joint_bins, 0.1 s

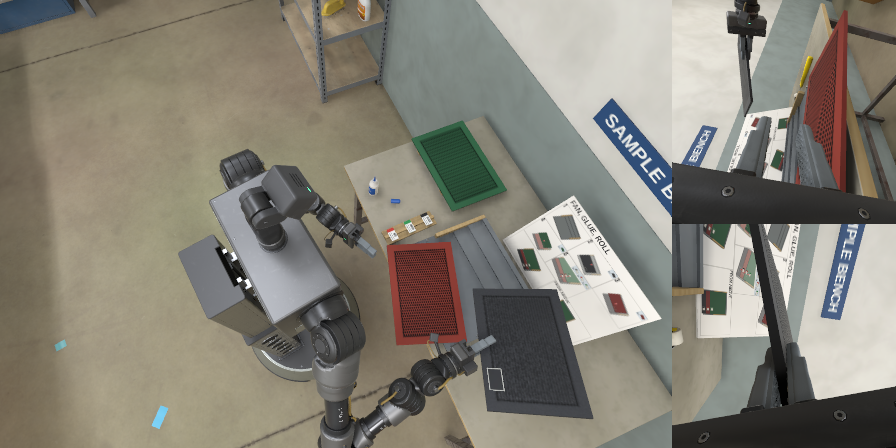R joints -33 36 23 134 1 -20 110, 441 -473 1008, 100 -7 -1, 3 37 93, 8. L joints -6 19 -33 116 -37 0 106, 331 -43 870, 28 -96 0, 1 0 -100, 27. Torso joints 739. Base. Camera 37 -358 2161, 17 34 -92, 86 -51 -3

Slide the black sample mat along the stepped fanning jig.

127 119 128 123 133 130 139 0 122 118 124 114 137 132 109 62 128 128 128 128
